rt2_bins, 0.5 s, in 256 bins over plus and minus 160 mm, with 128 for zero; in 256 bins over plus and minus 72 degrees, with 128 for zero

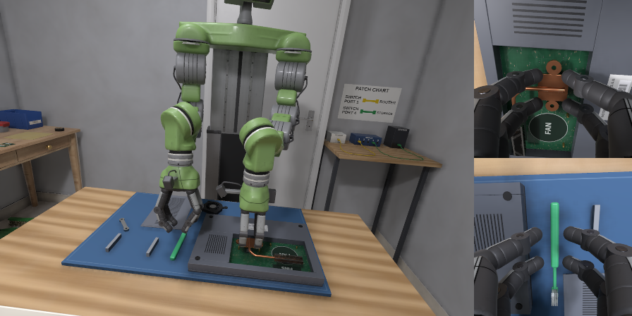R 569 -159 76, 20 2 -98, -12 -99 -4, 22, tips 18 -18 147, 18 19 147, -18 18 146, -18 -19 147. L 587 17 55, 3 0 -100, -100 9 -3, 19, tips 18 16 145, 18 -19 147, -18 -19 147, -18 19 146. Base. Camera 1090 -68 426, -95 7 -31, 5 100 7

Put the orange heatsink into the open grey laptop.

0 128 128 130 129 124 128 211 128 128 128 128 128 128 128 128 128 128 128 128 128 128 128 128 128 128 246 128 128 128 128 128 128 128 128 128 128 128 128 128 128 128
